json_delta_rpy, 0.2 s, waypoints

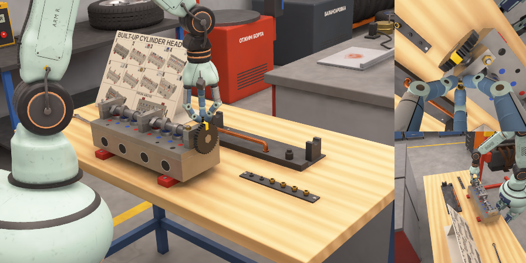R 302 -210 170, 0 0 -100, -3 100 0, 9, tips 0 -12 146, 11 6 146, -11 6 146. Base. Camera -793 -885 655, 78 50 -38, 51 -86 -6

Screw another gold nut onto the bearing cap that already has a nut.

{"arm": {"position": {"x": 0.0, "y": 0.2, "z": -5.0}, "grip": 0.00, "thumb": {"thumb_x": 0.0, "thumb_y": 4.2, "thumb_z": -1.8}, "index": {"index_x": -5.8, "index_y": -3.6, "index_z": -2.9}, "middle": {"middle_x": 5.1, "middle_y": -3.1, "middle_z": -2.4}}}
